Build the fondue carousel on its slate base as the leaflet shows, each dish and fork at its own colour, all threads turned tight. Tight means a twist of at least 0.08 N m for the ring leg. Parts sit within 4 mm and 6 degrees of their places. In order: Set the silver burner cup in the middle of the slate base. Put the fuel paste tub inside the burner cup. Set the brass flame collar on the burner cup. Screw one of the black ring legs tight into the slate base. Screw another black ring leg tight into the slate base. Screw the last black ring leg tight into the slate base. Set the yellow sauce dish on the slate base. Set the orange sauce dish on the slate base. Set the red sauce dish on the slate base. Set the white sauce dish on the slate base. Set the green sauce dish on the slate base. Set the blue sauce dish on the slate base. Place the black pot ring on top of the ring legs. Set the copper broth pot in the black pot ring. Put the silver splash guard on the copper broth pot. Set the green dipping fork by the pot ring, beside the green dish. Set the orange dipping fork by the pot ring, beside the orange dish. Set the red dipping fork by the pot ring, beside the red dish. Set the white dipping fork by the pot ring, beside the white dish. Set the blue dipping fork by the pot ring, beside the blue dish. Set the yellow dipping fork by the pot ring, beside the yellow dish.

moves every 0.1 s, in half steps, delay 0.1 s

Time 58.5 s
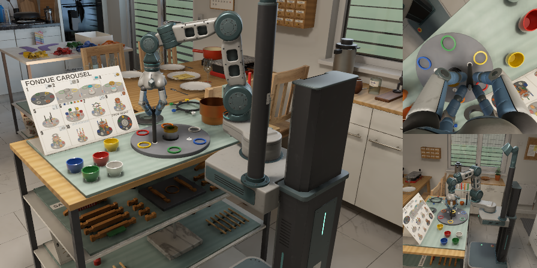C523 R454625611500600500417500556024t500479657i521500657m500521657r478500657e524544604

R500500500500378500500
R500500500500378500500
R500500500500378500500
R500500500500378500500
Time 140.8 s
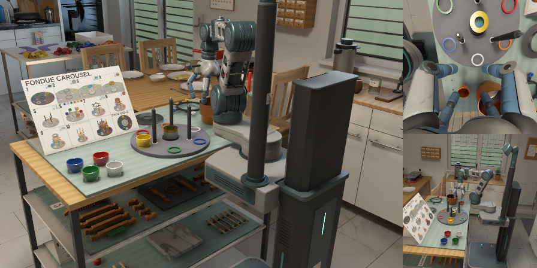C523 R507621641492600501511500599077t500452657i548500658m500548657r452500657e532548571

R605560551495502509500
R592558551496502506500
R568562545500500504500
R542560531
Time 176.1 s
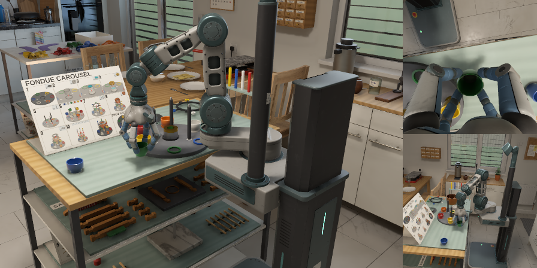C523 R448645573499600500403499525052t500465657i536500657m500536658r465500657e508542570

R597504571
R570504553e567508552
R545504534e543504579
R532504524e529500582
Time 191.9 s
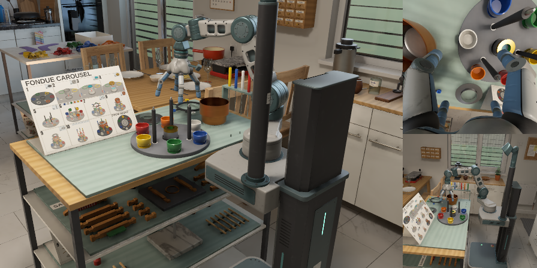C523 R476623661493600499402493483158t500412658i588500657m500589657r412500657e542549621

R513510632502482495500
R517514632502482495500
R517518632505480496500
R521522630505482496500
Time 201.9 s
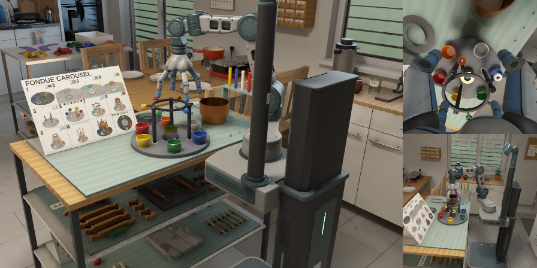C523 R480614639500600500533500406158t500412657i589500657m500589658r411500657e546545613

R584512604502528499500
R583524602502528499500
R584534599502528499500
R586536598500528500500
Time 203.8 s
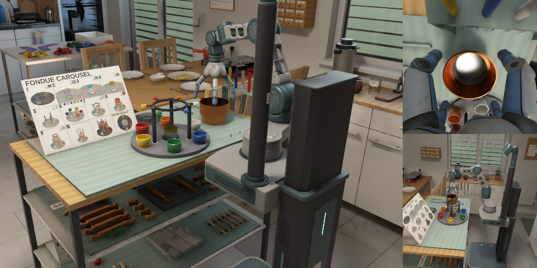C523 R516632682500600500498500400158t500412657i589500657m500589658r411500657e558550626

R500518500
R500534500
R500544500t500506500i494500500m500494500r506500500
R500540500t500512500i488500500m500488500r512500500
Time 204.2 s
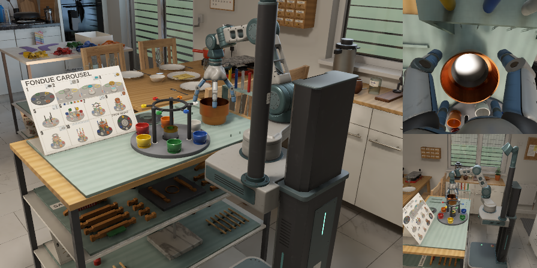C523 R516637682500600500497500400158t500412657i588500658m500588658r411500657e558551627

R499528498t500512500i488500500r512500500
R499512498t500512500i489500500m500489500r511500500
R500504500t500512500i489500500m500489500r511500500
Rt500499500i501500500m500495500r499500500
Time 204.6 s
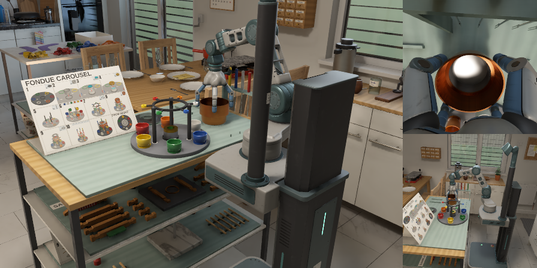C523 R516642682500600500497500400132t500425657i577500657m500576657r423500657e557552628

Rt500509501i486500502m500487502r513500502
Rt500518501i471500501m500472501r528500501
Rt500528500i459500499m500461499r541500499
Ri460500498m500461498r540500498
Rt500526500
Rm500461498
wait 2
R499488498
R496472493
R485446474
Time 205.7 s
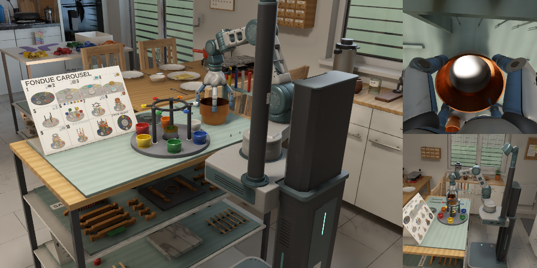C523 R516642682500600499497499400130t500426657i575500658m500575658r425500658e557552628

R472426451
R466406434
R466396425
R469390422
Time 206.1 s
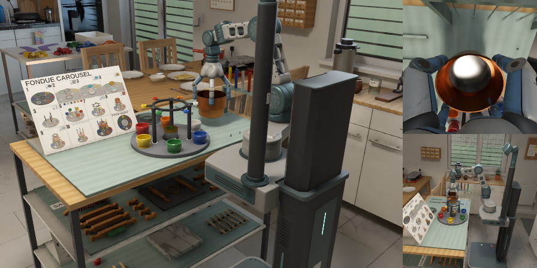C523 R511628674500600500497500400130t500426657i575500658m500575658r425500658e558548621

R465392419
R456400419
R442412417
R427428413
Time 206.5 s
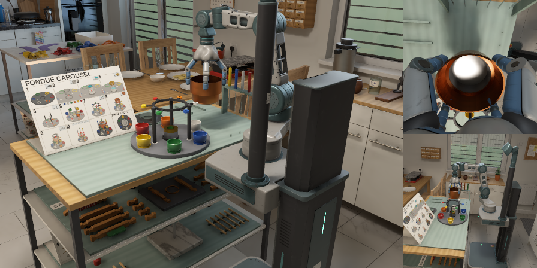C523 R504607657500600500496500400130t500426657i575500658m500575658r425500658e561544612

R414442411
R406458412e442506504
R402470414e431510505
R406488421
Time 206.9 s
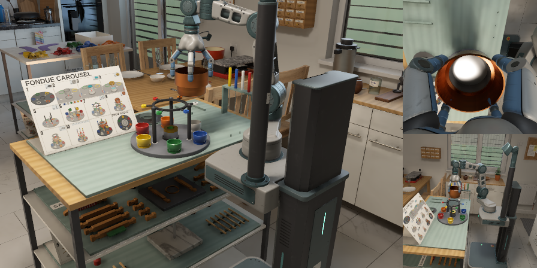C523 R488595639500600500496500400130t500426657i575500658m500575658r425500658e553543611

R415504430
R439516452
R466520472
R488518490
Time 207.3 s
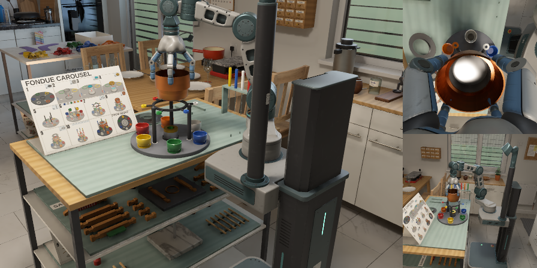C523 R471595625500600500497500400130t500426657i575500658m500575658r425500658e540545611

R496512497
hold
hold
hold
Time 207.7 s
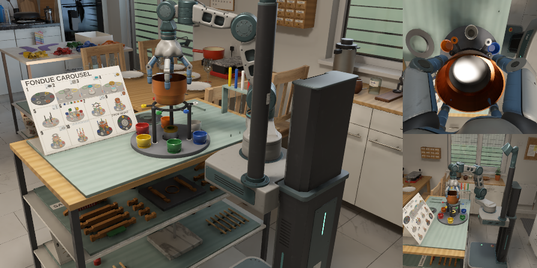C523 R469599624500600500497500400130t500426657i575500658m500575658r425500658e539545611

hold
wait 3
R500504500
R499512498
R501518497
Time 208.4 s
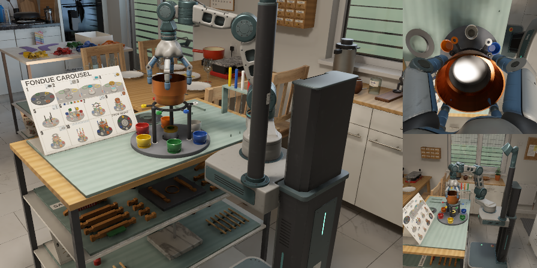C523 R469599624500600500497500400130t500426657i575500658m500575658r425500658e539545611

R502522499
R502530499
R500538500
R500538500
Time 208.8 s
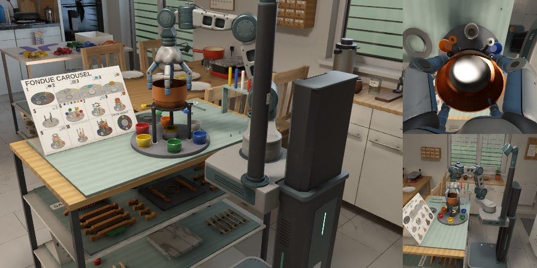C523 R469606624500600500497500400130t500426657i575500658m500575658r425500658e540546611

R500532500
R502518499
R502508499
hold
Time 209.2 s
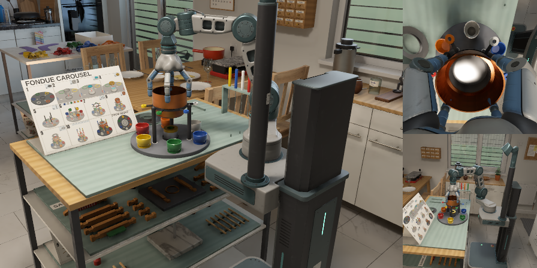C523 R469612624500600500497500400130t500426657i575500658m500575658r425500658e540546611

R500498500
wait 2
R500500500t500513501i480500501m500480501r520500501
Rt500501500i501500500m500501500r501500500
R500498500t500498500i502500500m500502500r498500500
Rt500496500i504500500m500504500r496500500
Rt500490500i508500500m500508500r491500500
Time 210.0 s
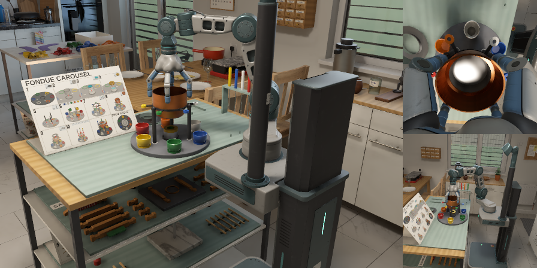C523 R469612624500600500497500400134t500424657i578500657m500577658r423500658e540546611

Rt500490500i508500500m500508500r491500500
Rt500494500i504500500m500505500r496500500
Rt500499500m500501500
R502494499
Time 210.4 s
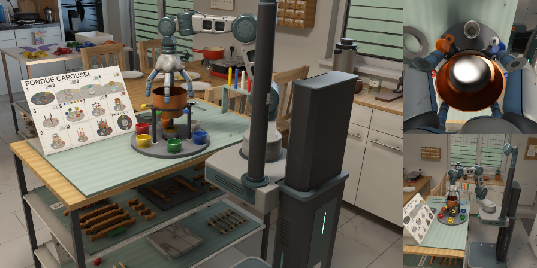C523 R469612624500600500497500400151t500414657i585500657m500585658r415500658e540546611

R502482499t500501500
R497466504t500512500i488500500m500489500r511500500
R491454513t500513500m500488500r511500500
R478452533t500512500i488500500m500489500r511500500
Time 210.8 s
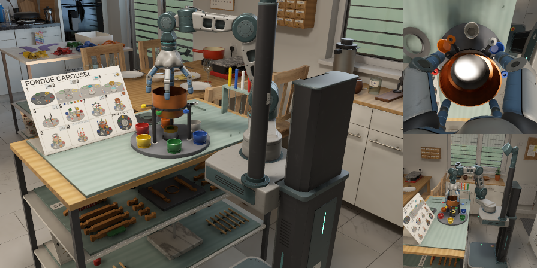C523 R469607624500600500497500400140t500421657i580500658m500580658r421500658e540546611

R461460561t500512500i489500500m500489500r511500500
R445476589t500506500i490500500m500490500r511500500
R438492606t500505500i495500500m500496500r504500500
R443512610500502500500t500503500i495500500m500496500r504500500
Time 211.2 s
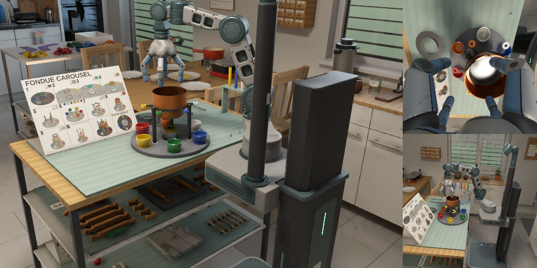C523 R460600638500600499497499400114t500434657i567500658m500567658r433500658e530548615

R450536611503504501500t500504500i496500500m500496500r503500500
R456560606503504501500t500510500i486500500m500486500r514500500
R459578598501504502500t500504500i495500500m500495500r504500500
R462590590501504502500t500498500i502500500m500501500r499500500
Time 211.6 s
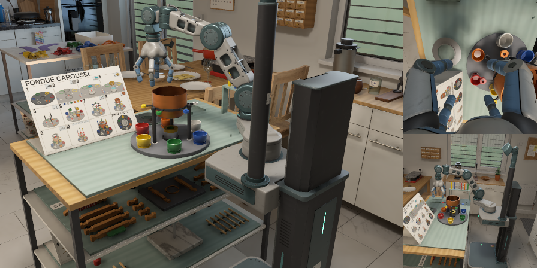C523 R450608660500600499495500400100t500441657i559500658m500560658r440500658e513556625

R464598582501504502500e460566560
R467604574501504502500e467586565
R469608569e467604560
R473608558501502502500e471610550
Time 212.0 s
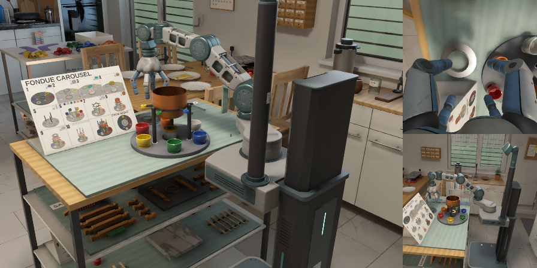C523 R443628676501600500492500400107t500437657i563500658m500563658r437500658e504569637

R477602544
R487584528
R492560515
R496536506
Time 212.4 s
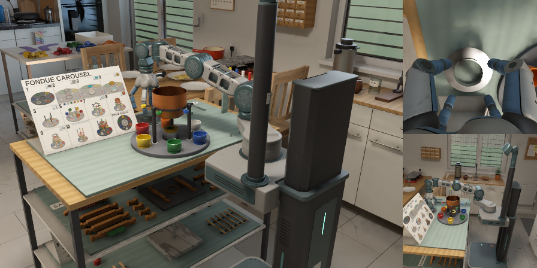C523 R439647684500600500492500400107t500437657i563500658m500563658r437500658e498589645

R499520503
R500512500
hold
R500500500
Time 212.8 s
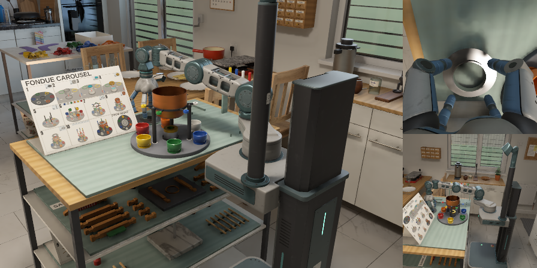C523 R438651684500600500491500400107t500437657i563500658m500563658r437500658e498595646

hold
hold
hold
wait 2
R500512500
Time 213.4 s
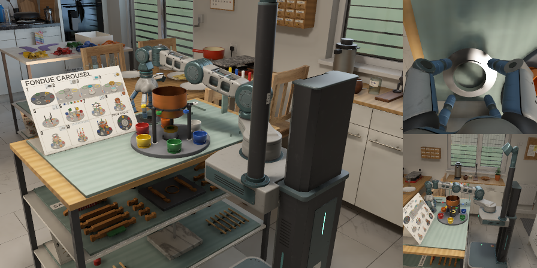C523 R438651684500600500492500400107t500437657i563500658m500563658r437500658e498595646

R502524499t500506500i495500500m500495500r505500500
R502530499t500512500i488500500m500489500r511500500
R500526500t500512500m500489500
R499516498t500512500i488500500m500488500r511500500
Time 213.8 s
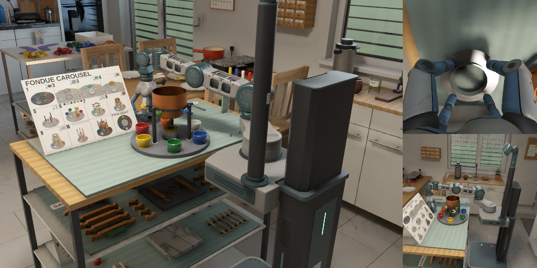C523 R438656684500600500491500400094t500444657i557500658m500557658r443500658e499599646

R500506500i488500500m500488500r512500500
Rt500501500i499500500m500499500r504500500
Rt500505499i493500498m500492498r508500498
Rt500510498i485500497m500484497r515500497
Rt500514497i479500495m500478495r520500495
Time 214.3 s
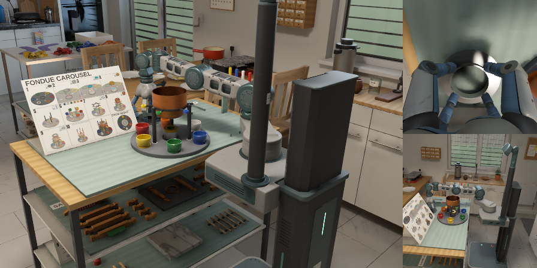C523 R438657684500600500492500400085t500449658i552500658m500552658r448500658e499600646

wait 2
R500494500
R500486500
R500478500
R503472496
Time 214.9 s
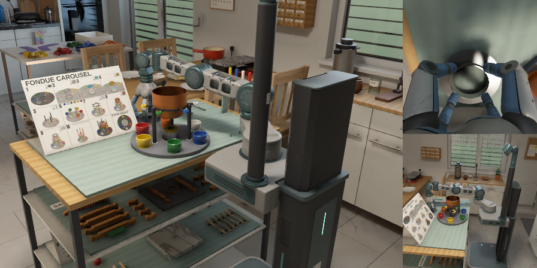C523 R438656684500600500491500400083t500450657i551500657m500552658r449500658e499599646

R509454487
R519434475
R529412464
R534398455
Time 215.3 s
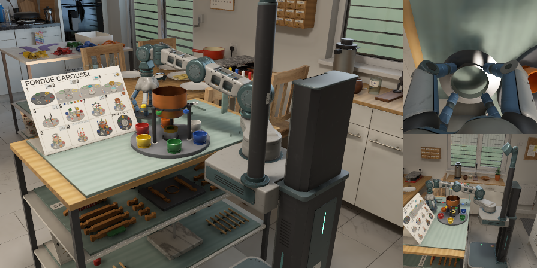C523 R440647682500600500491500400083t500450657i551500657m500552658r449500658e501591644

R538390450
R539388448
R537386448
R535386445
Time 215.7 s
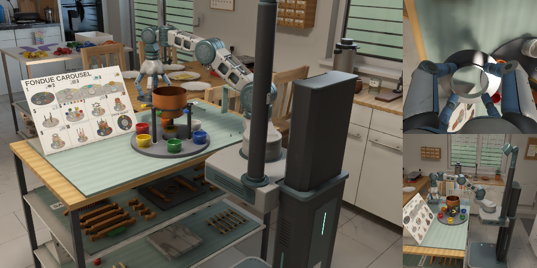C523 R448625672499600500491500400083t500450657i551500657m500552658r449500658e510570637

R534392437
R535400425e532448438
R538420410
R543440397
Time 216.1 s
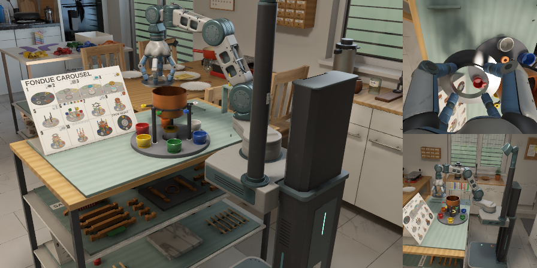C523 R455603659500600501491501400083t500450657i551500657m500552658r449500658e517551623

R545462387
R543478383
R540500394
R535516412
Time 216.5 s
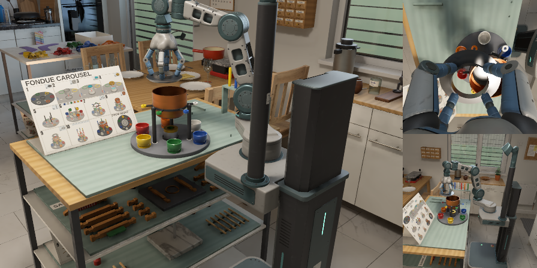C523 R464594637499600501491501400083t500450657i551500657m500552658r449500658e531545613

R521528443
R510530471
R503522488
R500512496
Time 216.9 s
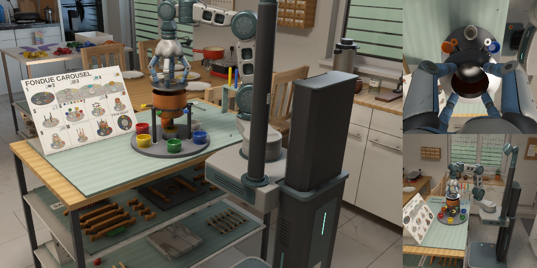C523 R469599624500600500491500400083t500450657i551500657m500552658r449500658e539543609

R499504498
R500502500
hold
hold
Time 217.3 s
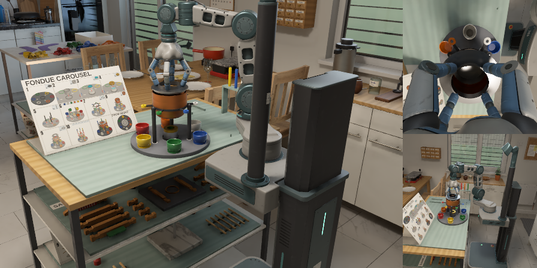C523 R469601624500600500491500400083t500450657i551500657m500552658r449500658e540543609

hold
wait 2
R500504500
R498510501
R500514500
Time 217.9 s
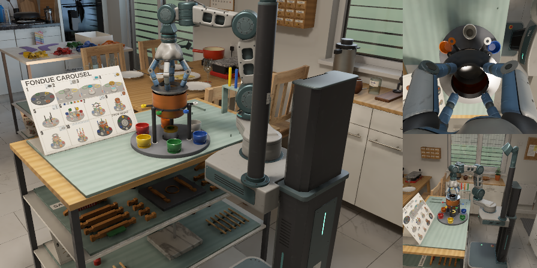C523 R469602624500600500491500400083t500450657i551500657m500552658r449500658e540543609

R500514500
R500510500
R500506500
hold
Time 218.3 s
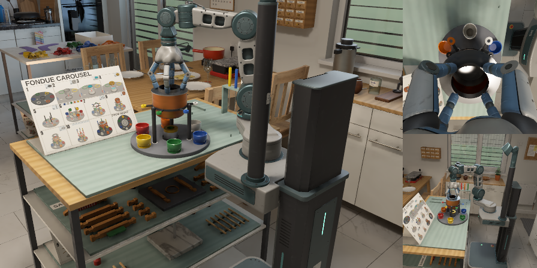C523 R469604624500600500492500400083t500450657i551500657m500552658r449500658e540543609

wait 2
Rt500506499i490500498m500490498r510500498
R500498500t500499500i499500500m500499500r499500500
Rt500498500i502500500m500502500r498500500
Rt500496500i504500500m500504500r496500500
R500498500t500492500i508500500m500508500r492500500
Rt500492500i508500500m500508500
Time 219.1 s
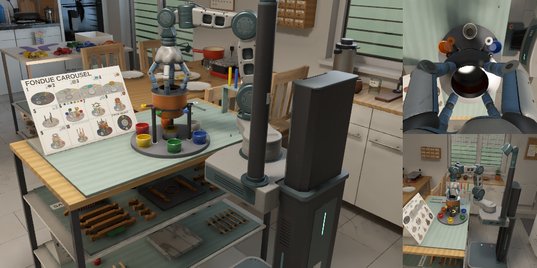C523 R469604624500600500491500400089t500446657i554500658m500555658r446500658e540543609

Rt500495500i506500500m500505500r495500500
Rt500501500i499500500m500499500r501500500
R503492501t500512500i488500500m500488500r512500500
R505480502i488500500
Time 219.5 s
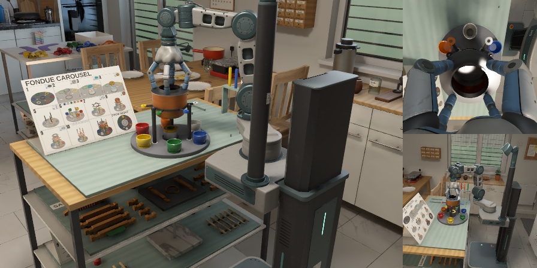C523 R469604624500600500492500400099t500441657i559500658m500560658r441500658e540543609

R525472510t500512500i488500500m500488500r512500500
R553468523500504500500t500512500i488500500m500488500r499500500
R585472538500518500500t500512500i488500500m500487500
R609482549500536500500t500512500i487500500m500487500
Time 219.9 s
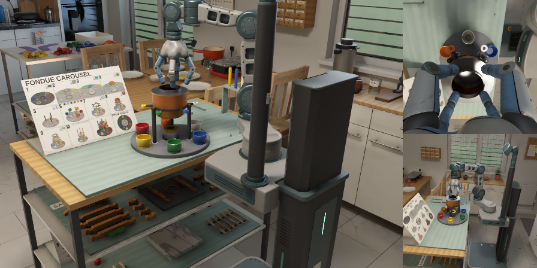C523 R476598627500600500489500401069t500457657i544500658m500545658r451500658e544543609

R619492553500552500500t500512500i487500500m500487500
R624498553499564498500t500512500i487500500m500487500
R624500553499570498500t500502499i496500498m500495498r507500499
R622502554499574498500t500505498i490500496m500490496r517500497
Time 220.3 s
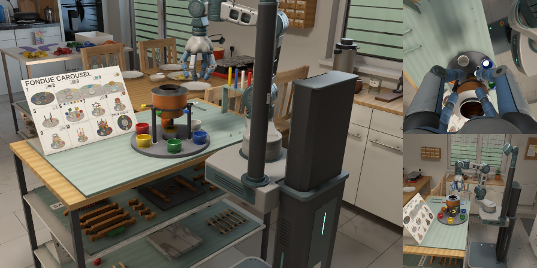C523 R501597638500600500452500412039t500472657i529500658m500530658r447500658e562543605

R622504554499574498500t500502500i497500500m500497500r512500500e548506457
R622504554500574500500r511500500
R622502554500572500500m500500502r510500501
R623500556499572498500r511500501
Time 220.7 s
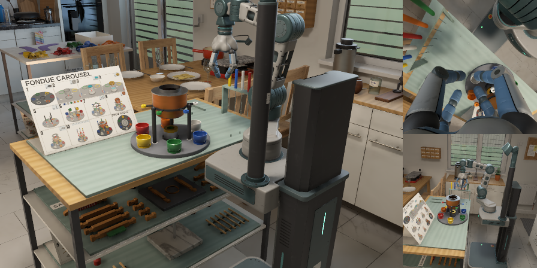C523 R526597649499600500414499448033t500474657i526500657m500526657r461500657e573544597

R623500556499572498500r511500500
R621500557501568497500t500504499i494500498m500494498r503500499
R618500554502554499500t500508497i487500495m500488495r507500496
R609502549502538499500t500499500i501500500m500501500r503500500
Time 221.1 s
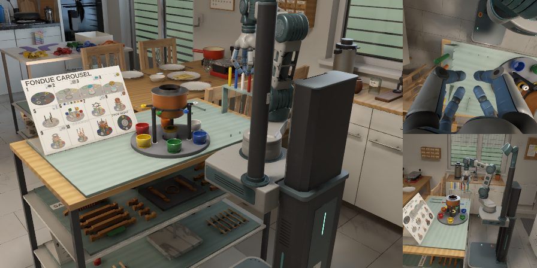C523 R551597660500600500400500495028t500476657i523500657m500523657r471500657e575543593

R584502539500520500500t500497501
R558502527500508500500i507500503
R535502516
R518504509
